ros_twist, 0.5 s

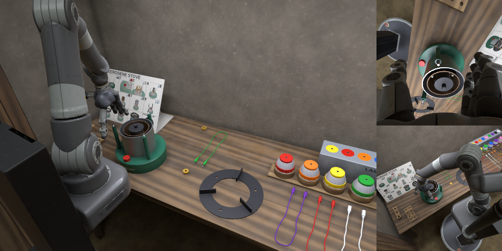R 411 291 1021, 2 2 -100, 93 37 3, 152, tips 0 -93 176, 30 90 178, 0 90 178, -30 88 181. Base. Camera -260 -678 1764, 64 50 -58, 57 -82 -8

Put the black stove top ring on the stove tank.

twist: {linear: {x: 0.043, y: -0.142, z: 0.061}, angular: {x: -0.01, y: 0.03, z: -0.07}}
gripper: {position: 0.120}
thumb: {thumb_x: 0.000, thumb_y: 0.035, thumb_z: 0.001}
index: {index_x: 0.000, index_y: -0.045, index_z: 0.001}
middle: {middle_x: 0.000, middle_y: -0.042, middle_z: 0.000}
ring: {ring_x: 0.000, ring_y: -0.044, ring_z: 0.001}
cmd_vel: {linear: {x: 0.000, y: 0.000}, angular: {z: 0.000}}
